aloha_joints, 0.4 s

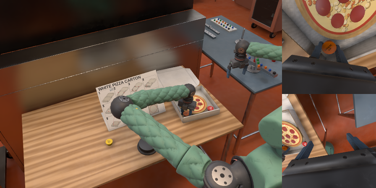R joints 106 47 -103 96 101 -88 45, 829 -273 1019, 0 0 -100, 5 -100 0, 110. L joints 101 37 -113 109 93 -72 28, 725 112 842, 0 1 -100, -67 -74 0, 42. Torso joints 590. Base. Camera -331 587 2023, 75 -12 -65, -22 -97 -6
[1.762, 0.654, -1.971, 1.909, 1.615, -1.257, 0.486, 0.38, 1.856, 0.823, -1.789, 1.671, 1.756, -1.538, 0.777, 1.00, 0.590, 0.000, 0.000, 0.000]

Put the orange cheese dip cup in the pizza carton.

[1.759, 0.654, -1.975, 1.909, 1.609, -1.250, 0.488, 0.36, 1.856, 0.823, -1.789, 1.669, 1.757, -1.539, 0.776, 1.00, 0.589, 0.000, 0.000, 0.000]
